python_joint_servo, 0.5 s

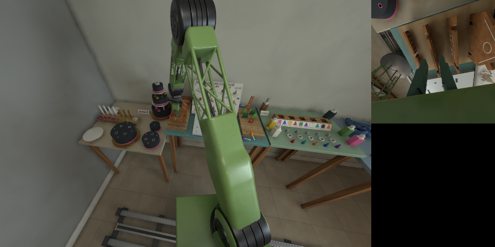R joints -16 42 109 0 30 -61, 790 205 953, -1 -1 -100, 97 -22 -1, 26. Torso joints 710. Base. Camera 21 190 1632, 70 -5 -71, -7 -100 0
arm.servo_j([-0.275, 0.729, 1.902, -0.007, 0.519, -1.063])
arm.gripper.move(0.026)
torso.move(0.710)
base.move(0.000, 0.000, 0.000)

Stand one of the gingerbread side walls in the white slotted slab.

arm.servo_j([-0.275, 0.740, 1.905, -0.006, 0.503, -1.062])
